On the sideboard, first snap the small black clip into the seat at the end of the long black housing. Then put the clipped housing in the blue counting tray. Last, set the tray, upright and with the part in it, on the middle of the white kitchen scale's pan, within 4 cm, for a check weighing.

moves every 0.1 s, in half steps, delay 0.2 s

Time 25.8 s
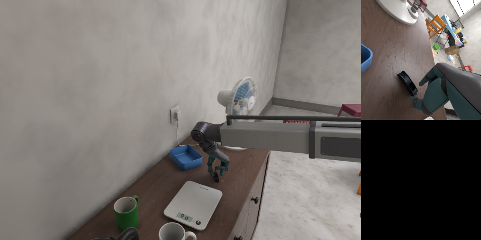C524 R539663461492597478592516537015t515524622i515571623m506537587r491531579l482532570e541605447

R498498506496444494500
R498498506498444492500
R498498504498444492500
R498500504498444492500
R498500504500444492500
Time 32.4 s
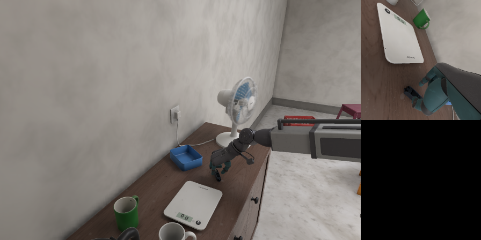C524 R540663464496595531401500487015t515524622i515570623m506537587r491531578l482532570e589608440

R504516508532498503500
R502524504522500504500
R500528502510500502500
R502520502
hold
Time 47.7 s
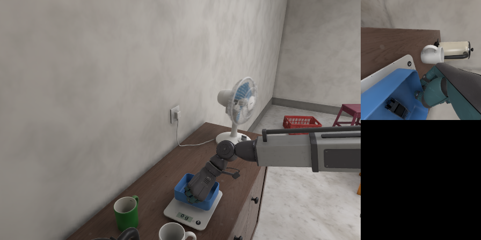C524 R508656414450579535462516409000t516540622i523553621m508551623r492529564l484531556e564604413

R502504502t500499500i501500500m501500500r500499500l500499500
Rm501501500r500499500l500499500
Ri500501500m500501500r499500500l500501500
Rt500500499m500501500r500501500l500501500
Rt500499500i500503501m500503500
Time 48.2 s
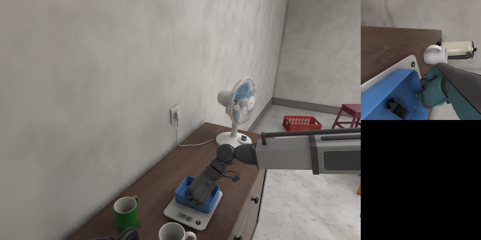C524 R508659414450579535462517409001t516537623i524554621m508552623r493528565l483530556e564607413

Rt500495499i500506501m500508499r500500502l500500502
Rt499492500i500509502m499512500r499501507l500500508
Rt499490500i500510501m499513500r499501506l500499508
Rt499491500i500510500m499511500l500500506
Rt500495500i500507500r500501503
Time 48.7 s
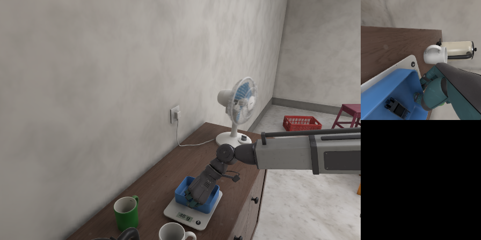C524 R508659414450579535462517409012t516533622i524560622m508559622r492529567l483531558e564607413

Rt500498500m499503500r500501503l500500502
Rr500501503l500500502
Rr500501503l500501502
Rr500501503l500502506
hold
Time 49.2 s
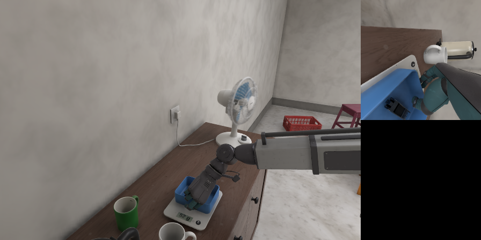C524 R508659414450579535462517409031t515525622i524570623m507570623r492531575l483531565e564607413

hold
R500476502
R502452502t500499500i500501500m500502500l500500501
R514434494t500495500i500505500m500505500
R526426485t500492500i500508500m500508500
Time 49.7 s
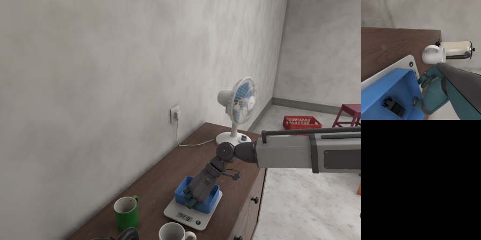C524 R508656414450579535462517409031t515525622i524570623m506570623r492532578l482532570e564605413

R540438477t500489500i500511500m500510500
R547454471t500489500i500510500m500510500
R543466471i500507500m500507500
R534476477
R520486490
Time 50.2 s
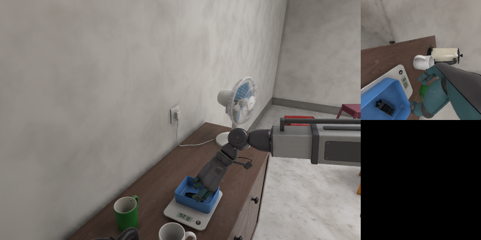C524 R517640408450579535462517409055t515513622i524583623m506582623r492532578l482532570e572591408

hold
hold
R500500502
hold
hold
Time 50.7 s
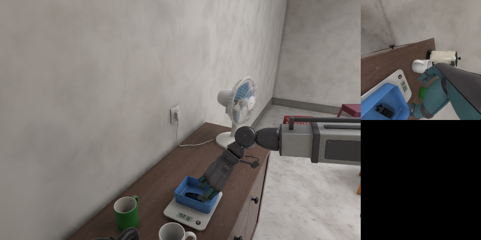C524 R520638405450579535462517409060t515510622i524585623m507585623r492532578l482532570e577588405

hold
hold
hold
hold
hold
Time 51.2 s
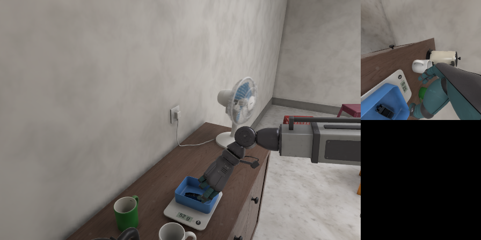C524 R520638405450579535462517409060t515510622i524585623m507585623r492532578l482532570e577588405

hold
hold
hold
hold
hold
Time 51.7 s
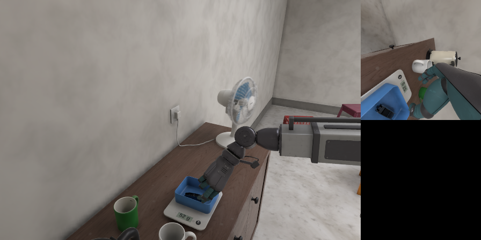C524 R520638405450579535462517409060t515510622i524585623m507585623r492532578l482532570e577588405

done
